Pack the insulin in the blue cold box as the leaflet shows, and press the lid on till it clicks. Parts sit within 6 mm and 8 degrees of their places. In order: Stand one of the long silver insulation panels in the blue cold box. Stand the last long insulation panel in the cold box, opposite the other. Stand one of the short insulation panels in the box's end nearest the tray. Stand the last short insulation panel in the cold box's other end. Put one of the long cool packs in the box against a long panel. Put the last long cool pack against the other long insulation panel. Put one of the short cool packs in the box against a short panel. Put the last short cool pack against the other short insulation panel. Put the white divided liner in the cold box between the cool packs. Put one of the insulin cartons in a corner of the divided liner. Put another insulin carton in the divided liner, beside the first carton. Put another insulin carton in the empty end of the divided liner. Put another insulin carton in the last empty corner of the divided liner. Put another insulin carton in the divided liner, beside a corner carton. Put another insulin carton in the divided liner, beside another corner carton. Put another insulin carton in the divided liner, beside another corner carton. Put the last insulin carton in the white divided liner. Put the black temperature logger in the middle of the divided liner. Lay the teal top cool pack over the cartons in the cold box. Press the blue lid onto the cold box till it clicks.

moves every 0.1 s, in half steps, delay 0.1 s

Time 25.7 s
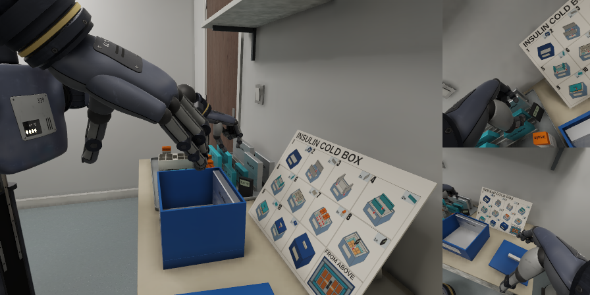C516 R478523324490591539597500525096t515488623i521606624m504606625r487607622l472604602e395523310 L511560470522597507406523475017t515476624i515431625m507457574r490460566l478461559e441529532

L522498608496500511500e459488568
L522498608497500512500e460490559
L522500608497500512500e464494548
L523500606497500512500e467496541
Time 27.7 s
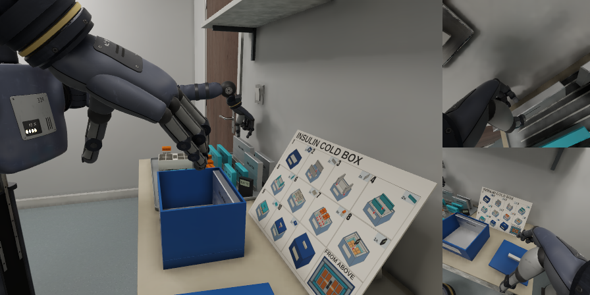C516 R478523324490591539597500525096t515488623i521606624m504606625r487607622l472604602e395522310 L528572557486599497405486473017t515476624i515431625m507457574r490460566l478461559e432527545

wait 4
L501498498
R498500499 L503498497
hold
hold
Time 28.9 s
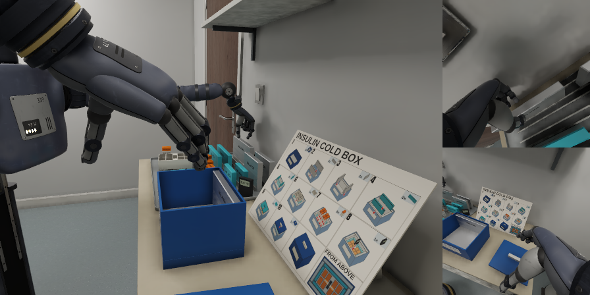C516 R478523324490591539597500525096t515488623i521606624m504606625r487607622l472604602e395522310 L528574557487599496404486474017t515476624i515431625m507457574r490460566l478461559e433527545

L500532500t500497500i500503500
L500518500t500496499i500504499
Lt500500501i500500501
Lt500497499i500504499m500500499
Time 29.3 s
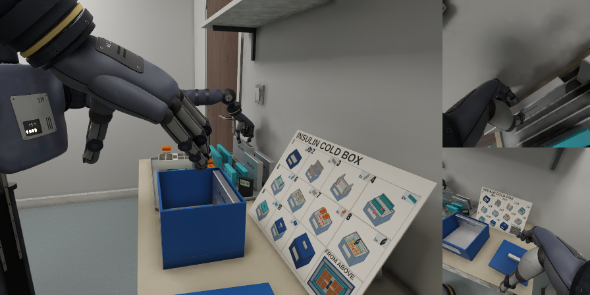C516 R478523324490591539597500525096t515488623i521606624m504606625r487607622l472604602e396522310 L529580557487599496404486474011t515472624i515435625m507457574r490460566l479461559e432530545

L498500499t500499501i500501501m499500500
Lt500496500i500504500
L500500500m500500501
Lt500495500i501506500
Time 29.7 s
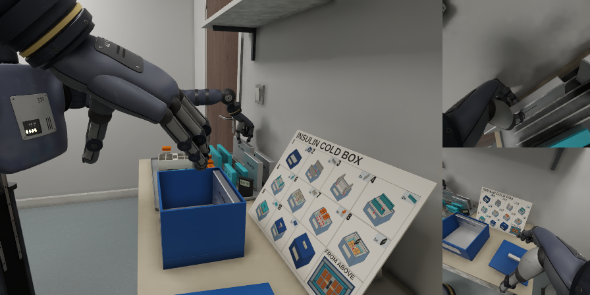C516 R478523324490591539597500525096t515488623i521606624m504606625r487607622l472604602e396522310 L528580557487599496404486474008t515470624i515436626m506457574r490460566l479461559e432530545

Lt500497499i501504499
Lt500491497i501509497m500500498r500500498l500500498
Lt501486495i502514495m500500497r500500497
Ll501500497
L500494500t501486496m500500497r500500497
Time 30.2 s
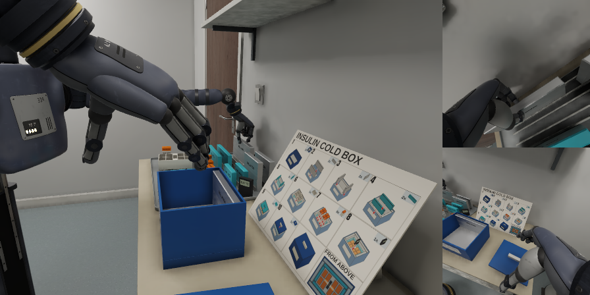C516 R478523324490591539597500525096t515488623i521606624m504606625r487607622l472604602e395522310 L529580557487599496404486474006t515469624i515438625m506457573r490460564l479461558e432530545

L498474499m500500497r500500497l501499498e500482504
L498448495i502514495m500500497l500500498
L494420487m500500497r500500497l500500498
L491402475500502500500
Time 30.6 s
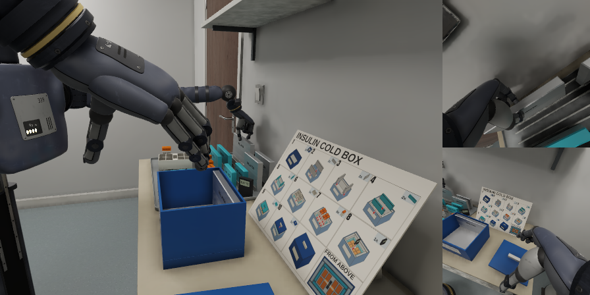C516 R479523324490591539597500525096t515488623i521606624m504606625r487607622l472604602e396522310 L529575557487599496404486474006t515468624i515438625m507456569r490460561l479460555e432527546

L485402462500504500500m500500497r500499497l500499498
L480410447500504500500
L475422432500506500500m500500497r500499498l500499498
L471434420500506500500e487480510
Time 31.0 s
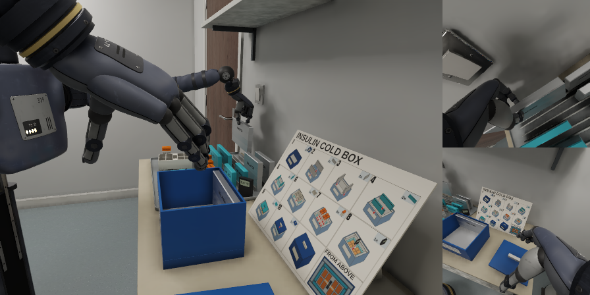C516 R478523324490591539597500525096t515488623i521606624m504606625r487607622l472604602e396522310 L526554549487599497404487476006t515469624i515439625m507456566r490459558l479459553e430520548

L469448410500506500500e491484507
L465460403500508500500m500499498r500499499l500499499e497488503
L464470400500508500500e503490497
L464476400499508502500e505490493
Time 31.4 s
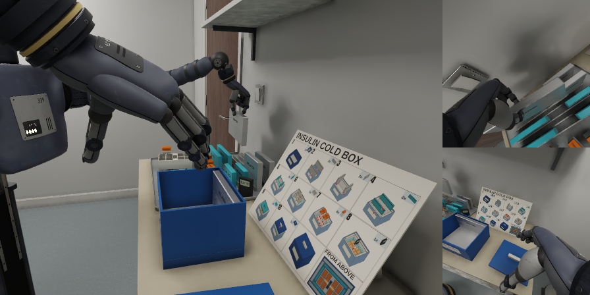C516 R478523324490591539597500525096t515488623i521606624m504606625r487607622l472604602e396522310 L519542529488599498403488481006t515469624i515439625m507456564r490459557l478459552e428517550

L464478400497508501500t502486496r499499499
L465480398498508499500
L465480398500508500500
L465478398500508500500
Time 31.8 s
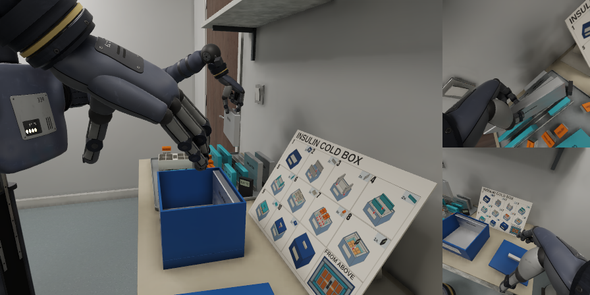C516 R478523324490591539597500525096t515488623i521606624m504606625r487607622l472604602e395522310 L511537507488599498402488487006t515469624i515439625m507455563r490457556l478458551e430515548

L463478397500508500500
L462478399500508500500e525482463
L464478400500508500500e528480457
R497498501 L464480400500508500500e527480453
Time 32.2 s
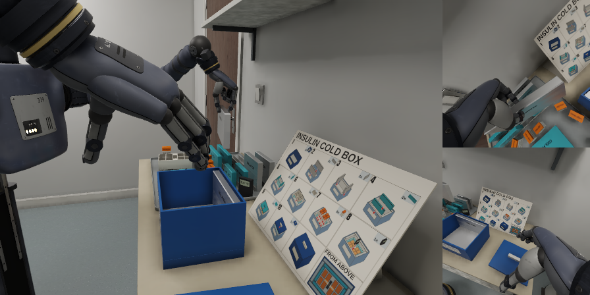C516 R478523324490591539597500525096t515488623i521606624m504606625r487607622l472604602e395522310 L503533484489599500401489493006t516469624i515439625m507455563r490457556l478458551e436513540

L465482398498508499500
L465484398498508499500
L463484397500508500500
R500500500 L463486397500508500500
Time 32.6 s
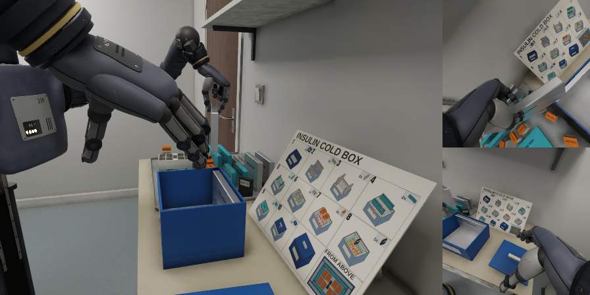C516 R478523324490591539597500525096t515488623i521606624m504606625r487607622l472604602e395523310 L495529462489599500401489499006t516468624i515439625m507455563r490457556l478458551e442509529

L463490397500508500500
L463494397498508499500e518480426
L463500397498508499500
L464506400500508500500
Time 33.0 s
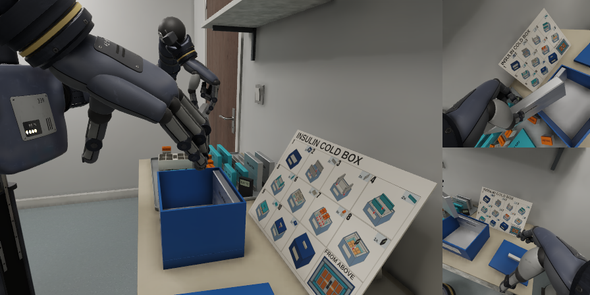C516 R478523324490591539597500525096t515488623i521606624m504606625r487607622l472604602e396523310 L487527439490599501401490505006t516468624i515439625m507455563r490457556l478458551e447505513

L466518405500506500500
L469528415498506499500e507500434
L475540432498506499500e502494458
L483548455e500498472
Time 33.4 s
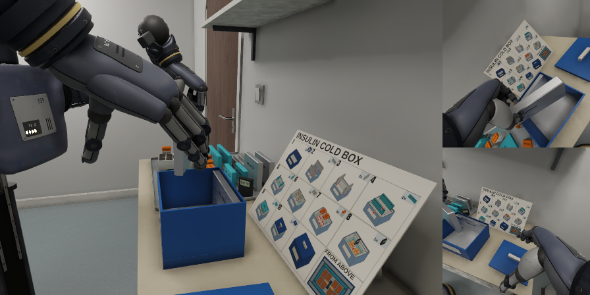C516 R478523324490591539597500525096t515488623i521606624m504606625r487607622l472604602e395522310 L479532415490599501401490511006t516468624i515439625m507455563r490457556l478458551e450504494

L490542477
L497530492
L500514500500502500500
L499504502
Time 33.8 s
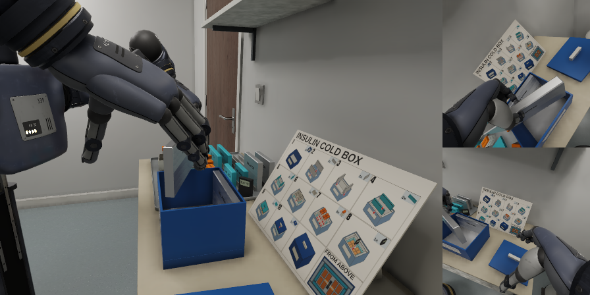C516 R478523324490591539597500525096t515488623i521606624m504606625r487607622l472604602e396523310 L477539411490599501401490512006t516469624i515439625m507455563r490457556l478458551e450506492

hold
hold
R498500499 L500498500
hold
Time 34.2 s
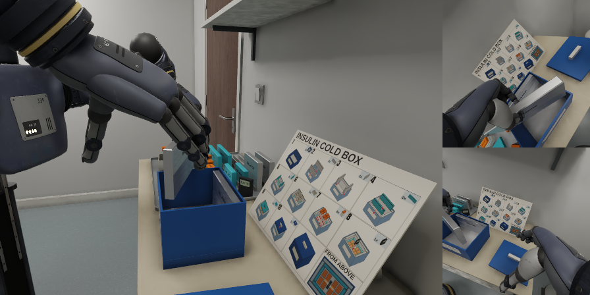C516 R478523324490591539597500525096t515488623i521606624m504606625r487607622l472604602e396523310 L477540411490600501401490512006t516469624i515439625m507455563r490457556l478458551e450506493

hold
hold
hold
hold
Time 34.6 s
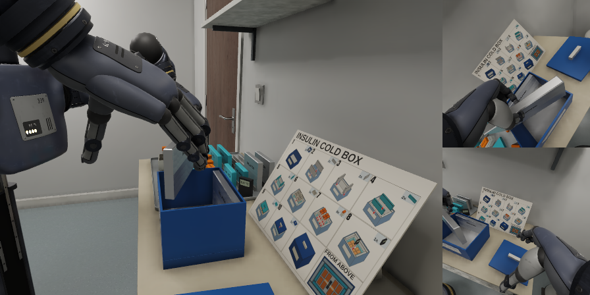C516 R478523324490591539597500525096t515488623i521606624m504606625r487607622l472604602e395523310 L477540411490599501401490512006t516469624i515439625m507455563r490457556l478458551e450506493

R501500503 L499498502
hold
hold
L497500501
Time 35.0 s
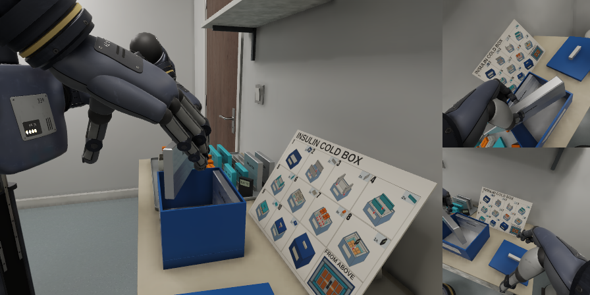C516 R478523324490591539597500525096t515488623i521606624m504606625r487607622l472604602e396523310 L477540411490599501401490512006t516469624i515439625m507455563r490457556l478458551e450506493

hold
L500504500
L504524500
L506548500
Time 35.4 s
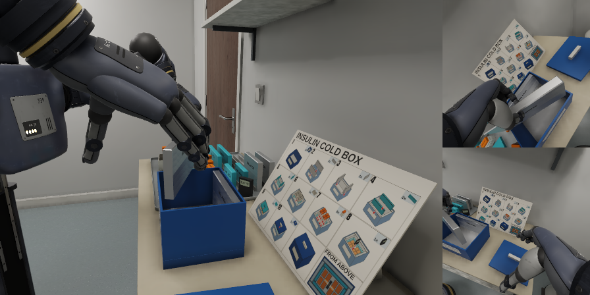C516 R478523324490591539597500525096t515488623i521606624m504606625r487607622l472604602e396523310 L477540411490600501401490512006t516469624i515439625m507455563r490457556l478458551e450506493

L506568500501500503500
L503580499500498504500
L494578498499486508500e503538497
R498498499 L484566498499476513500e502530484
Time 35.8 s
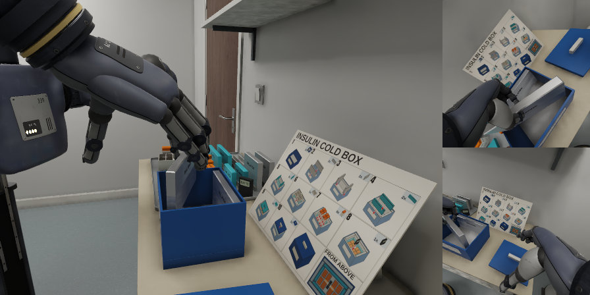C516 R478523325490591539597500525096t515488623i521606624m504606625r487607622l472604602e396523310 L478555411488599502401488512006t516468624i515439625m507455563r490457556l478458551e451514493

L480552496500470517500e500528483
L478546496500468517500e500526478
R500500500 L480542496500468517500
L482540497499470514500
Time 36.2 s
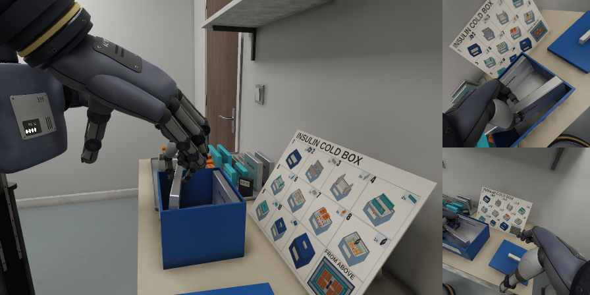C516 R478523324490591539597500525096t515488623i521606624m504606625r487607622l472604602e395522310 L474567410477597497403477491006t516469624i515439625m507455563r490457556l478458551e451521490

L487532499499482508500
L494524500
L497514501
hold
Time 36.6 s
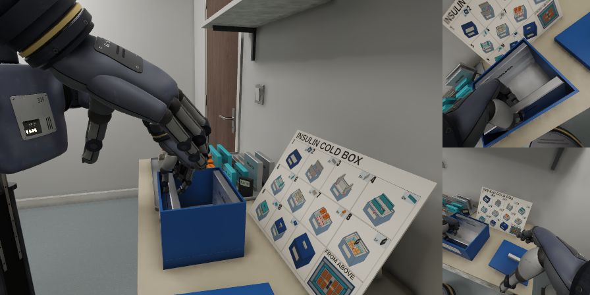C516 R478523324490591539597500525096t515488623i521606624m504606625r487607622l472604602e395522310 L471575409471595493407470477006t516469624i515439625m507455563r490457556l478458551e451526487

hold
Lt500493498i501507498
Lt499500500i500501500
Lt500502500i500499500
Lt500502500i500498500
Li500498500
L500500500
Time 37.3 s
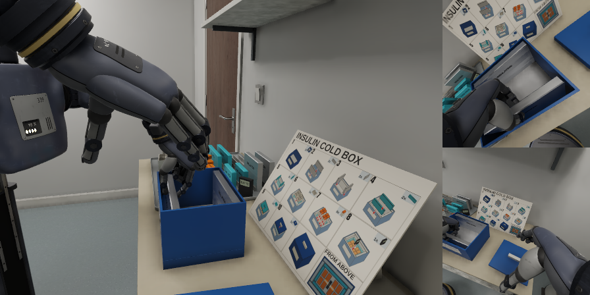C516 R478523324490591539597500525096t515488623i521606624m504606625r487607622l472604602e395522310 L471575409471595493407470478010t516471624i515437625m507455563r490457556l478458551e451526488

hold
Li500499500m500501504r500500503l501502502
L502496501498500510500t500501500r500501504l500501502
L504490501495500524500i500499500m500501508r500502507l501502506
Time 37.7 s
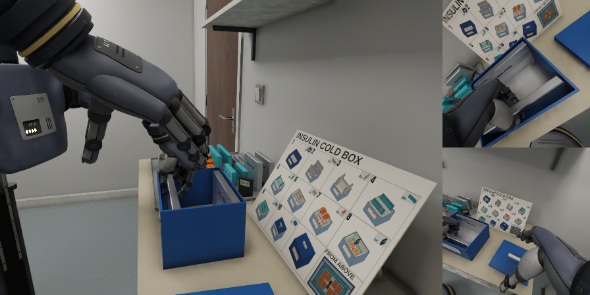C516 R478523324490591539597500525096t515488623i521606624m504606625r487607622l472604602e395522310 L471575409470595493407469478010t516471624i515435625m507456565r490458557l478459552e451526487

L502488501492500525500t500499500i500501500m499500509r500502508l501502507
R500500500 L498492499t500494499i501506499m499500506r500501505l501501505
L494496498t500497500i500503500m500499504r500500503l500500503
L494498500m500500501
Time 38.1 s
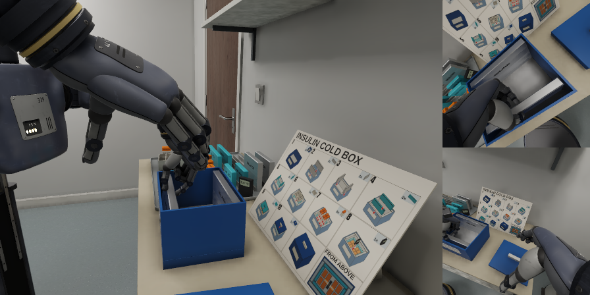C516 R478523324490591539597500525096t515488623i521606624m504606625r487607622l472604602e395522310 L470573409458590489412456479007t516469624i516437625m506457573r490460565l479461559e451527488

L499488504t500501500
L506472511501500498500t500503500i500497500
R501500503 L519462529502500494500t500506500i500494500
L534458550504500491500t500506500i500493500
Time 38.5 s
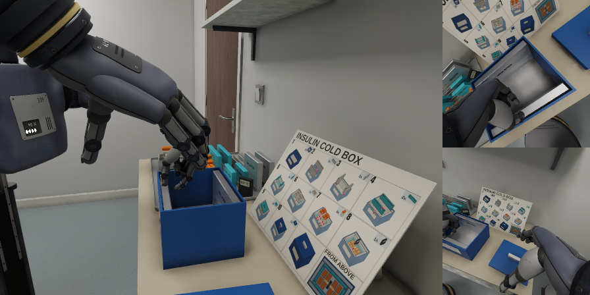C516 R478523324490591539597500525096t515488623i521606624m504606625r487607622l472604602e395522310 L471569410459591490412458479009t515471624i516436625m506457574r490459566l478461560e451526488

L547464568503498488500i499495500e501472552
L554472577503498486500e498476559
L557480580504500484500e495484562
L557486580504500484500e492490565
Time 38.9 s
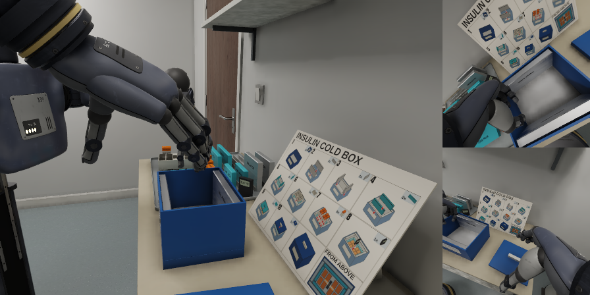C516 R478523324490591539597500525096t515488623i521606624m504606625r487607622l472604602e395523310 L484562428469595492408468477017t515476624i515430625m506457574r490459566l478461560e451520503

R500498500 L556490582504500484500e489492560
Re502500501 L556494582504498484500e487494560
L558496583504498484500
L559496581504500484500
